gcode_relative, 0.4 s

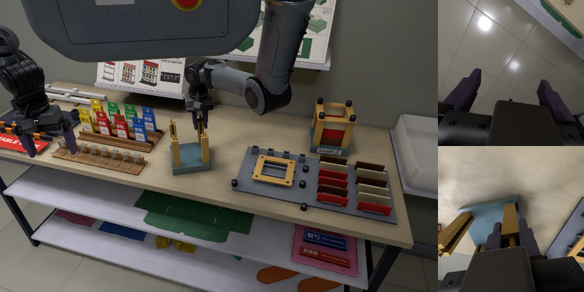R 428 -87 910, 0 -1 -100, 7 -100 1, 27. L 150 320 1050, 0 0 -100, 0 -100 0, 94. Base. Camera -544 -45 1555, 79 -9 -61, -12 -99 -1

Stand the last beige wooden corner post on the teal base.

T1 G91 G1 X0.0 Y0.0 Z0.0 A0.0 B0.0 C0.0 S37.1
